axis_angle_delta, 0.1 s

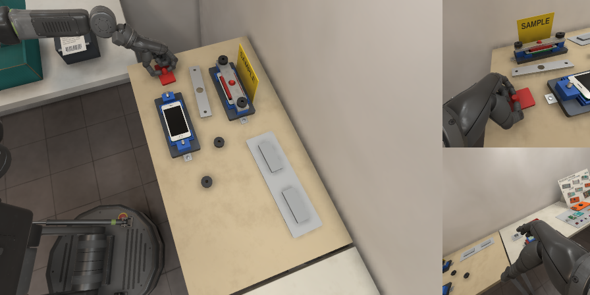R 384 -201 1164, 39 70 -60, 89 -44 7, 96, tips 15 -12 123, 21 106 124, 4 106 125, -13 107 122, -28 104 102. L 386 573 855, 20 -42 -89, -92 -39 -3, 7, tips 17 -33 106, 18 -65 107, 6 -44 68, -10 -41 61, -22 -40 56. Camera 525 40 1525, 5 37 -93, 100 -6 3

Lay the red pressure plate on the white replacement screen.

right position: 0.0 0.0 0.0
left position: 0.0 0.0 0.6; gripper: 0.5; thumb: 0.0 0.0 -0.1; index: 0.0 0.1 0.0; middle: 0.0 0.0 0.0; ring: 0.0 0.0 0.0; little: 0.0 0.0 0.0
